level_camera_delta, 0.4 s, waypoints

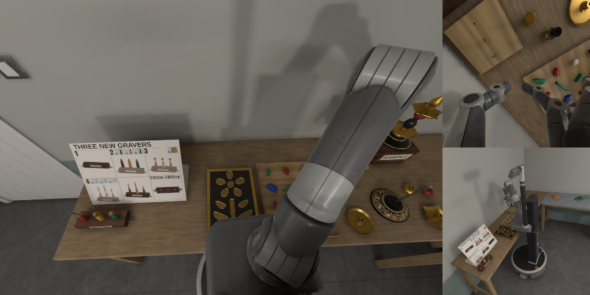R 529 661 517, -5 100 -8, -52 -9 -85, 21, tips 0 -23 176, 30 124 157, 0 21 178, -30 123 158. Base. Head -6 54. Camera 833, 0 81 58, 100 0 0

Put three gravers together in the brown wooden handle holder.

R611554527501506499501t500500500i500500500m500500500r500502498 B500500500 E500500
